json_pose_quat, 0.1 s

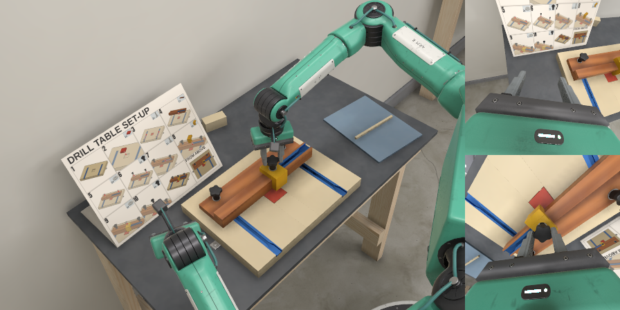R 586 -183 952, 0 -1 -100, 83 55 0, 36. L 718 184 1020, 53 -52 -67, -71 -70 -2, 70. Base. Camera 251 759 2013, 31 -62 -72, -93 -37 -7
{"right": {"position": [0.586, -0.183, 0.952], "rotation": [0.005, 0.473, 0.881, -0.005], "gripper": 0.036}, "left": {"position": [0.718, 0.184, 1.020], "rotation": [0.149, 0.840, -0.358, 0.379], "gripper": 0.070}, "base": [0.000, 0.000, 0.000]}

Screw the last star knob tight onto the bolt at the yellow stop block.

{"right": {"position": [0.586, -0.180, 0.952], "rotation": [0.003, 0.684, 0.729, -0.001], "gripper": 0.029}, "left": {"position": [0.719, 0.185, 1.019]}, "base": [0.000, 0.000, 0.001]}
